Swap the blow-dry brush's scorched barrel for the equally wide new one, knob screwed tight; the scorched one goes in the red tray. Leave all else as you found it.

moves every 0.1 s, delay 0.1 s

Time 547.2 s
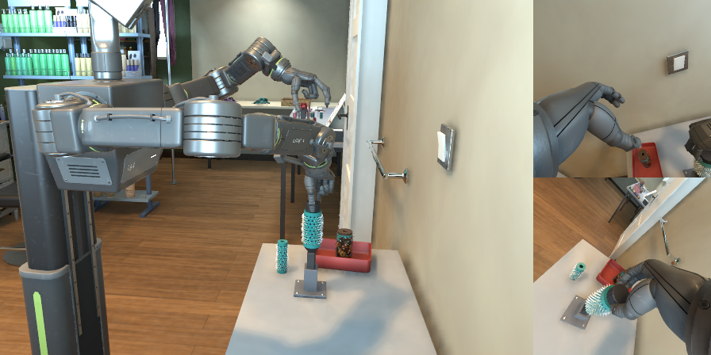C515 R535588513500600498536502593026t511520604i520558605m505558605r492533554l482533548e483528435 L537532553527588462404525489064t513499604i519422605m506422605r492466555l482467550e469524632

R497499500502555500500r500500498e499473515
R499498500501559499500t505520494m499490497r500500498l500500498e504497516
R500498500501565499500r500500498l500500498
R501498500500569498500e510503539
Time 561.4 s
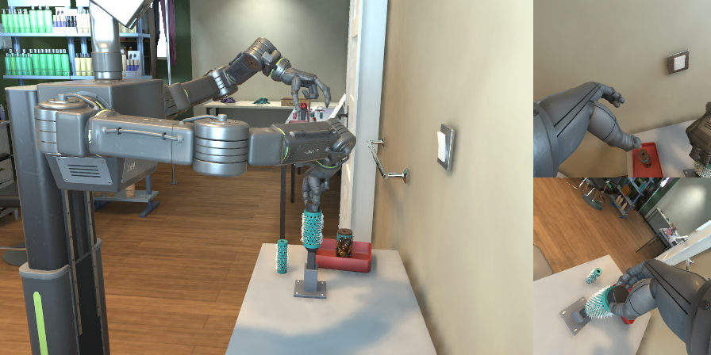C515 R535588513500600500479500598025t513520604i520557605m505559605r492534550l482533545e486540443 L537533553527588461404525489064t513499604i519422605m506422605r492466555l482467550e469524632

R498498499500517500500t501524492i498489497m500487495r500501498l500501499e497492487
R498498499500533500500t502529488i498486496m500484493
R498498499500546500500t502530488l500501499
R498498499501550500500t504531487i498485496m500483493r500501499l500501499
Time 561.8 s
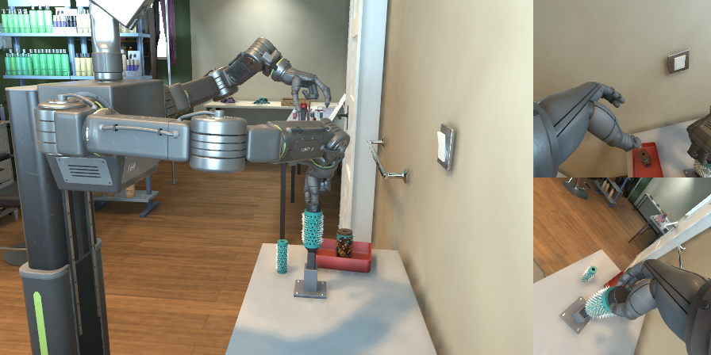C515 R535588513500600499501501600024t511521604i520556605m505559605r492535548l482534544e485537439 L537533554527588461404525489064t513499604i519422605m506422605r492466555l482467550e469524632

R498498500501551499500e493458488
R499498500501551500500
R498498500501551500500
R498499500501551500500t508532487i497487495m498481492r499501500e499464517
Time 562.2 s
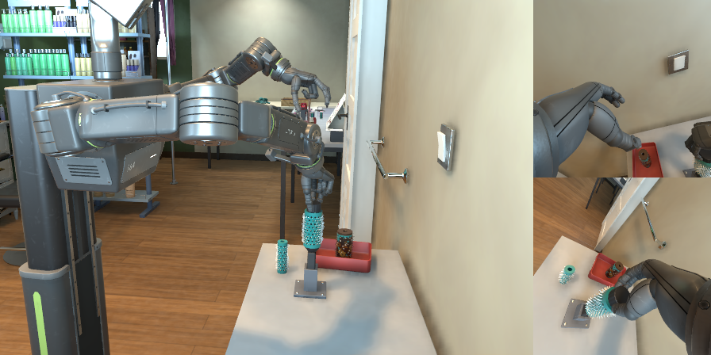C515 R535588513500600499556501583024t508521604i521555605m506559605r492535547l482535543e483525434 L537532553527588461404525489064t513499604i519422605m506422605r492466555l482467550e468524632

R499498499500552500500e502483517
R500498499500550500500t512532487i497488496
R501498498500542499500
R499499498500495500500t516532487e500501499
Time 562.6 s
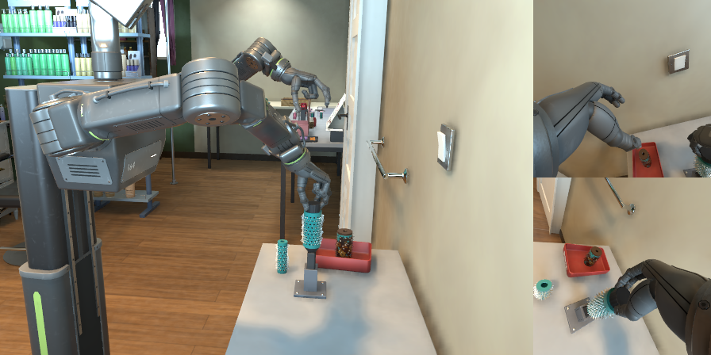C515 R534588514499600500589501545023t504521603i520554604m505560605r491536547l482535543e483517439 L537533554527588461404525489064t513499604i519422605m506422605r492466555l482467550e469524632

Re498500493
Rt519532487
hold
hold
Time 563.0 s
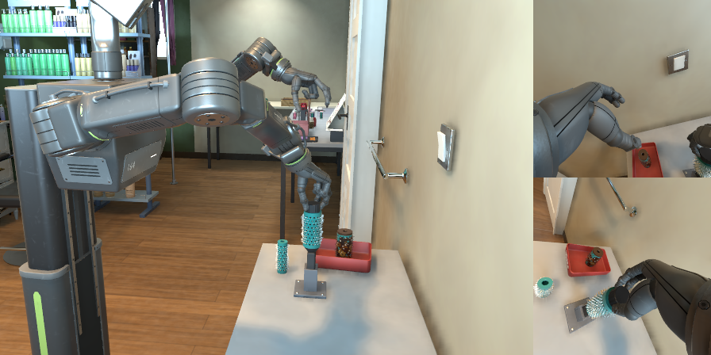C515 R535588513500600500587501549024t508521604i521555605m504560605r491536547l482535543e483517438 L537532553527588462404525489064t513499604i519422605m506422605r492466555l482467550e469524632

Rt511527490i497489496m501484494
Rt504511498i499496499m501494498
Rt500499500i500501500m499500500
Ri500501500m499501500
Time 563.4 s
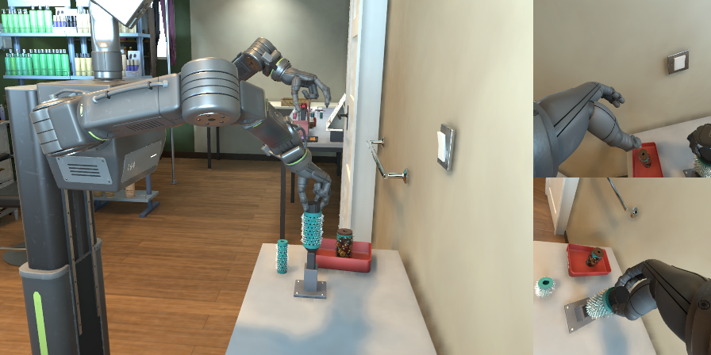C515 R535588513499600500587501550025t508520604i521555605m504560605r491536547l482535543e483517438 L537533554527588461404525489064t513499604i519422605m506422605r492466555l482467550e469524632

Rt501499500i500502500m499501500
Rt501498500i500503500m500502500
Rt502495500i500506500m500504500r500500501l500500501
Rt503492500i499510500m501507500r500498503l501498502
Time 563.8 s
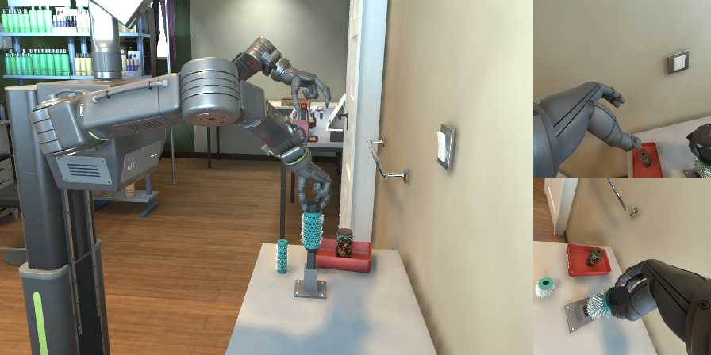C515 R534588513499600500587501549031t508518604i521559605m503563606r491536547l482535543e483517438 L537533553527588461404525489064t513499604i519422605m506422605r492466555l482467550e469524632

Rt503495500i499507500m501505499l500498504
Rt503498500i499503500m502501499r501497504l500499502
Rt502499500i499502500m501500500r500499505l500500502
R498492499t501493500i500507500m501505500
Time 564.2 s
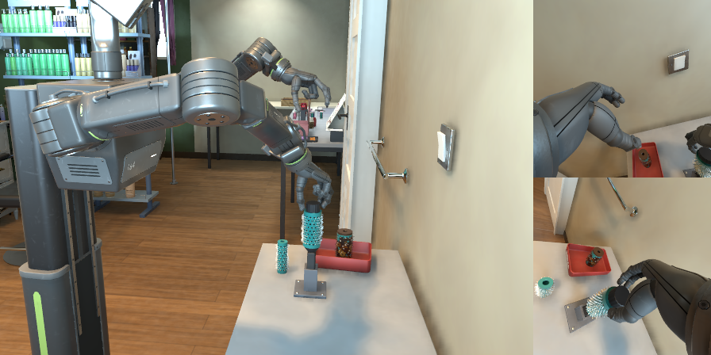C515 R534588513499600500587501549043t512512604i520566605m505568605r492533551l482533546e483517438 L537533553527588461404525489064t513499604i519422605m506422605r492466555l482467550e469524632

R499483499t501488500i500512500m500510500
R499474498500500499500t500490500l500500501
R498469496500500498500m500506500r500501501l500500501
R493466487498499494500t500498500l500500501
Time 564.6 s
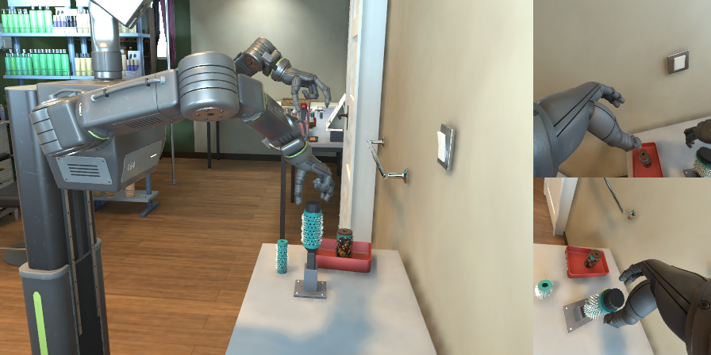C515 R535583513500600500587501549063t512502604i520577605m505577605r491533554l482533547e482514438 L537533553527588461404525489064t513499604i519422605m506422605r492466555l482467550e468524632

R488466477497498490500l500500501e483476480
R482466467495497486500l500500501
R478467461494496483500
R476468457493495482500l501500501
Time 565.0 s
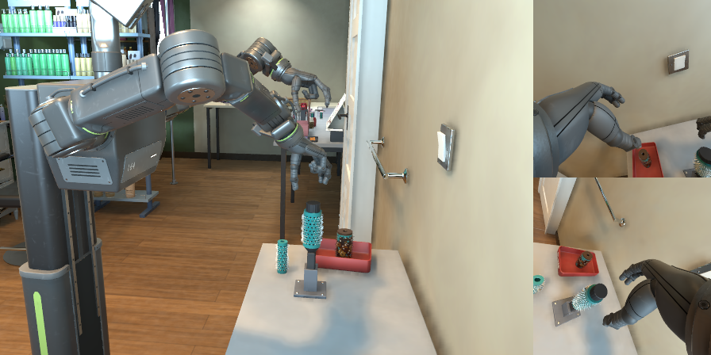C515 R531571506512599496585492551065t512500604i520578605m505578605r491534555l481533549e477507431 L537533553527588461404525489064t513499604i519422605m506422605r492466555l482467550e469524632

R475468456492495481500
R476470458492496482500
R478472461493496483500e464492464
R482478469495497486500l500499501e469495471
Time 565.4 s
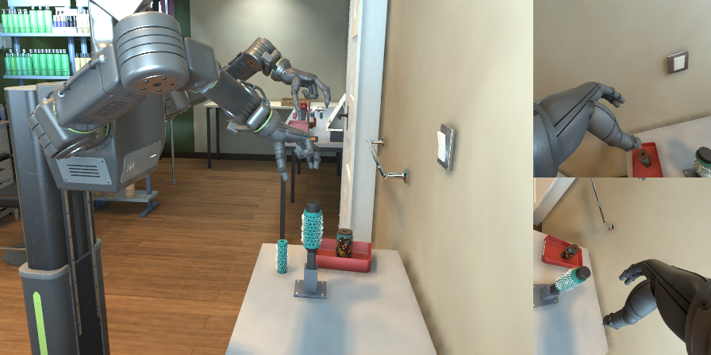C515 R524561491533594489579479557065t512500604i520578605m505578605r491534555l482533549e465502417 L537532553527588461404525489064t513499604i519422605m506422605r492466555l482467550e468524632

R487483476496497490500
R492490486
R496495493
R498499498499500499500
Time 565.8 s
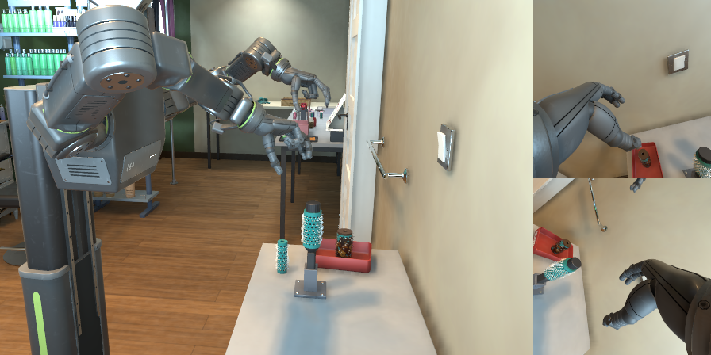C515 R521555484544589486575472560065t512500604i520578605m505578605r491534555l482532550e456501409 L537532553527588461404525489064t513499604i519422605m506422605r492466555l482467550e469524632

hold
hold
hold
hold
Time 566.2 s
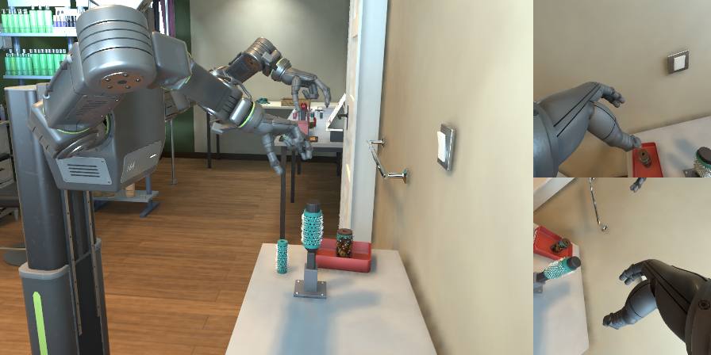C515 R520555483545588485575472560065t512500604i520578605m505578605r491534555l482532550e455501408 L537533553527588461404525489064t513499604i519422605m506422605r492466555l482467550e469524632

hold
hold
hold
hold
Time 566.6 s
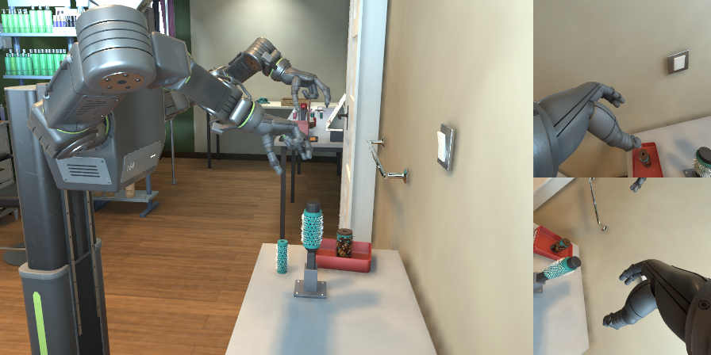C515 R520555483545588485575472560065t512500604i520578605m505578605r491534555l482532550e455501408 L537532553527588461404525489064t513499604i519422605m506422605r492466555l482467550e469524632

hold
hold
hold
hold
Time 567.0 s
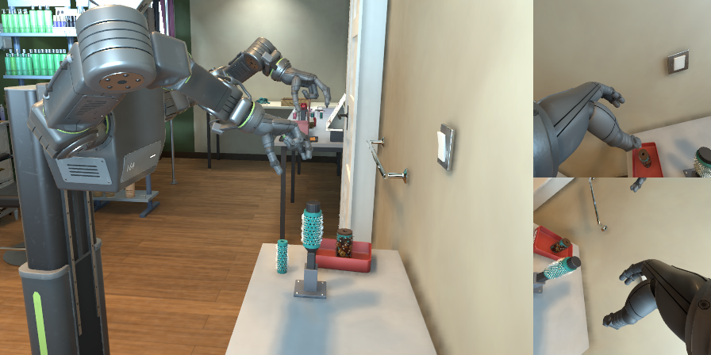C515 R520555483545588485575472560065t512500604i520578605m505578605r491534555l482532550e455501408 L537532553527588461404525489064t513499604i519422605m506422605r492466555l482467550e469524632

done
